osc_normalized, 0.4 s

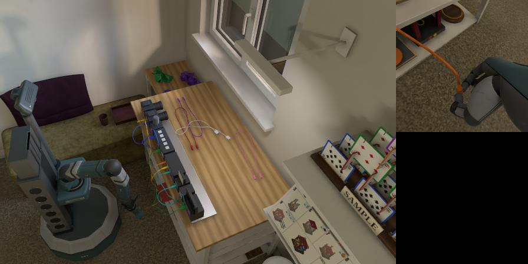R 433 -149 293, 11 46 -88, 33 -85 -40, 0, tips 20 35 108, 19 56 108, 7 45 63. Base. Camera 457 -1234 2351, 21 63 -75, 96 -28 4

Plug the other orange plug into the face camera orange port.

[0.000, -0.001, 0.259, 0.000, 0.000, 0.000, 1.00, 0.000, 0.000, 0.000, 0.000, 0.000, 0.000, 0.000, 0.000, 0.000, 0.000, 0.000, 0.000]
